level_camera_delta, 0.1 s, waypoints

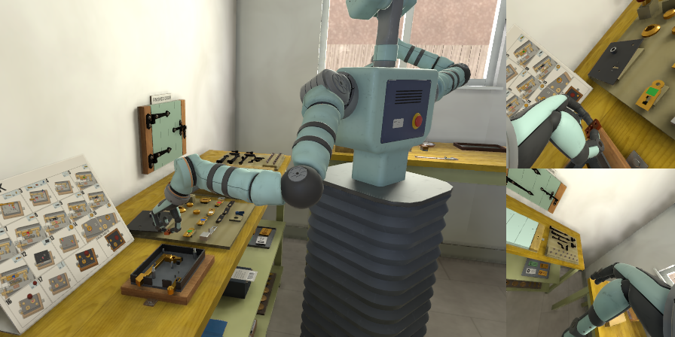R 496 63 1625, 0 100 0, -60 0 80, 81, tips 13 -10 103, 18 89 104, 3 90 105. L -218 427 869, 12 99 -3, 95 -12 -29, 4, tips 15 -27 90, 15 -49 92, 6 -37 53. Base. Camera 478, 1 27 96, 100 -2 0

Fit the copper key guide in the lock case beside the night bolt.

R500500500500500500500 L512500473500501501496t501492497i501507496m500500500
